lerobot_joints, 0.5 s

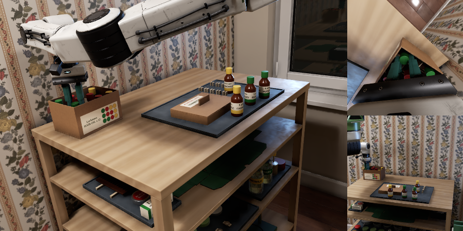R joints -53 72 79 64 -70 -91 31, 894 182 99, 0 -1 -100, 65 76 0, 23. Torso joints 431. Base. Camera 50 644 412, 64 -67 -38, -74 -66 -8
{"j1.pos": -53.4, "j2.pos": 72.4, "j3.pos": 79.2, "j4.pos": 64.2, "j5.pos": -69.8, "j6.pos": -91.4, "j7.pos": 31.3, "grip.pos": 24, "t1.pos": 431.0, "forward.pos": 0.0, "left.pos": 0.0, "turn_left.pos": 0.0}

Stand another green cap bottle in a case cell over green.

{"j1.pos": -53.3, "j2.pos": 72.0, "j3.pos": 79.4, "j4.pos": 64.0, "j5.pos": -69.3, "j6.pos": -90.9, "j7.pos": 31.4, "grip.pos": 40, "t1.pos": 431.0, "forward.pos": 0.1, "left.pos": 0.1, "turn_left.pos": 0.0}
